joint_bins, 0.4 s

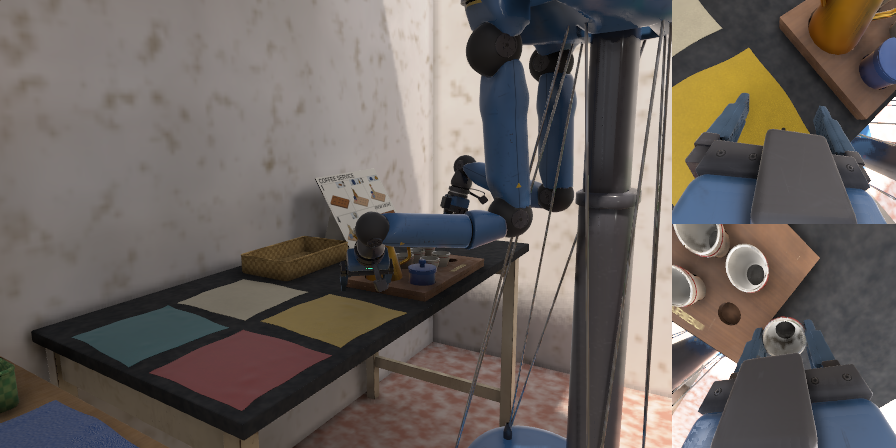R joints 14 -10 119 14 -102 -60, 393 -239 890, 17 20 -96, 77 -64 0, 55. L joints 48 -13 108 42 -98 -91, 363 305 865, 45 -50 -74, -75 -67 0, 94. Torso joints 737. Base. Camera -350 1354 1255, 59 -78 -18, -80 -60 -3

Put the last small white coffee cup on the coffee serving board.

83 96 152 121 145 168 139 128 128 128 128 128 128 255 128 128 128 128
